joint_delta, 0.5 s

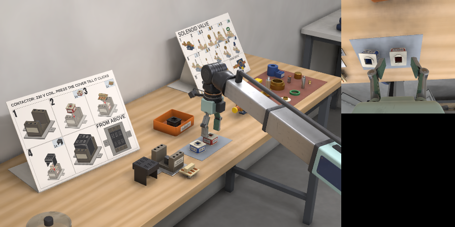R joints 66 98 193 192 0 -98 -18, 389 -766 50, 0 0 -100, -75 -66 0, 63. Torso joints 526. Base. Camera 846 1037 1003, -15 -89 -43, -99 16 2

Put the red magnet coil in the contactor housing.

R500483499499500517496500
